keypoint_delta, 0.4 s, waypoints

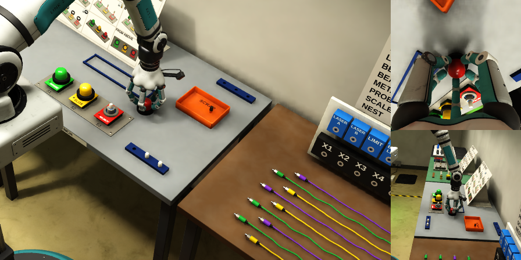R -5 1177 1235, 0 100 -1, -77 -1 -63, 41, tips 0 -28 147, 29 -10 146, 17 23 147, -17 24 146, -27 -9 147. Base. Camera 1214, 10 72 69, 99 -13 0

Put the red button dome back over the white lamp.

R500503500483499485515499513t500504500i494503500m499497500r505494500l505502500 B500500500
